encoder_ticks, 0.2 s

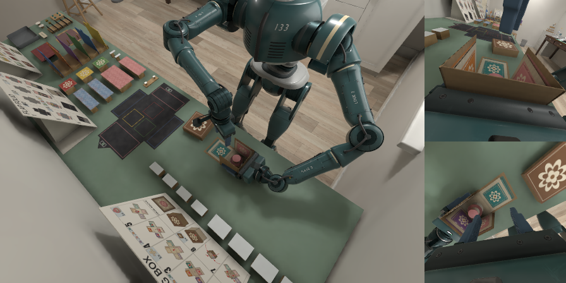R joints 98 0 -102 77 -79 80 -85, 451 73 942, 0 1 -100, -33 -94 -1, 64. L joints 58 51 -90 79 -12 55 -116, 461 133 855, 2 -98 -22, -100 -2 -1, 100. Torso joints 383. Base. Camera 753 365 1643, -32 -38 -87, -67 74 -8
3163,2050,887,2928,1144,2954,1079,64,2704,2633,1022,2951,1910,2675,724,100,383,0,0,2048

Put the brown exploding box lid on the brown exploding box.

3168,2114,876,2996,1143,2944,1182,70,2704,2633,1022,2950,1910,2675,723,95,383,0,0,2048
